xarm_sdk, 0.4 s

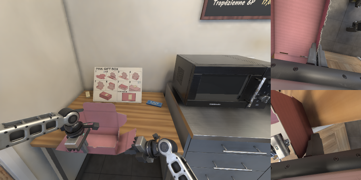R 468 -61 21, 47 71 -53, -26 -46 -85, 0. L 514 128 28, -1 -13 -99, -96 29 -3, 1. Base. Camera 129 -21 522, 87 -21 -45, -23 -97 0
right.set_servo_cartesian([467.5, -60.6, 20.8, -121.9, -2.0, -32.1])
right.set_gripper_position(0)
left.set_servo_cartesian([513.9, 127.7, 28.4, -178.3, -7.2, -107.2])
left.set_gripper_position(11)
base.move(0.0, 0.0, 0.0)

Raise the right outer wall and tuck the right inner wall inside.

right.set_servo_cartesian([488.9, -46.7, 53.0, -130.2, -1.8, -19.6])
right.set_gripper_position(247)
left.set_servo_cartesian([513.8, 128.0, 26.3, -178.5, -6.2, -107.1])
left.set_gripper_position(0)
base.move(-0.2, 0.1, 0.0)
